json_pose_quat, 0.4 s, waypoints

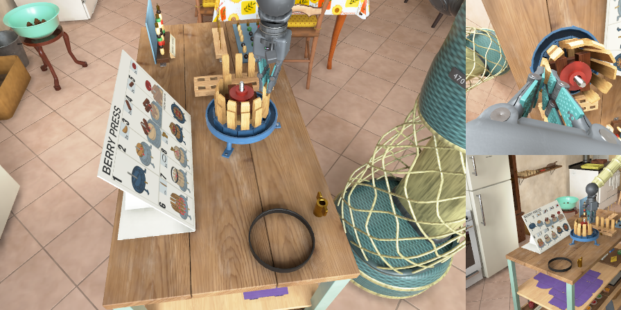R 604 -214 197, 0 -1 -100, 74 -67 1, 8. Base. Camera 909 414 726, -19 -61 -77, -95 32 -1
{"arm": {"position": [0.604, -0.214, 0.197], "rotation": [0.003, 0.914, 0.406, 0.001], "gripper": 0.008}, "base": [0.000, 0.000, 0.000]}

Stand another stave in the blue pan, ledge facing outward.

{"arm": {"position": [0.603, -0.214, 0.187], "gripper": 0.000}}
